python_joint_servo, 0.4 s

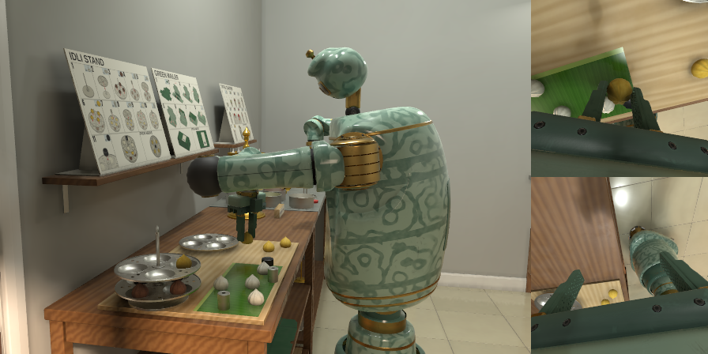R joints 82 122 -70 122 -104 106 52, 241 -510 193, 0 17 -99, -100 -7 -2, 110. L joints 94 9 -91 109 116 -109 105, 383 -32 104, 3 -2 -100, -49 -87 0, 34. Torso joints 270. Base. Camera 73 1203 448, 20 -97 -14, -98 -20 1
right.servo_j([1.428, 2.138, -1.230, 2.124, -1.809, 1.853, 0.916])
right.gripper.move(0.110)
left.servo_j([1.643, 0.156, -1.585, 1.895, 2.027, -1.894, 1.838])
left.gripper.move(0.034)
torso.move(0.270)
base.move(0.000, 0.000, 0.000)

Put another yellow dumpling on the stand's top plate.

right.servo_j([1.428, 2.137, -1.232, 2.124, -1.810, 1.852, 0.917])
left.servo_j([1.671, 0.359, -1.540, 1.817, 2.085, -1.917, 1.670])
